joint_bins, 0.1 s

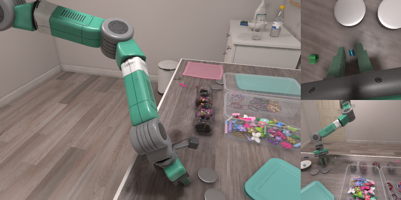R joints -20 77 115 77 -51 -70 71, 605 -100 17, 40 29 -87, 58 -82 0, 22. Torso joints 208. Camera 632 -552 559, -24 82 -52, 96 28 0

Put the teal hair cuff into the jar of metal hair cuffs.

128 128 128 128 128 128 128 44 128
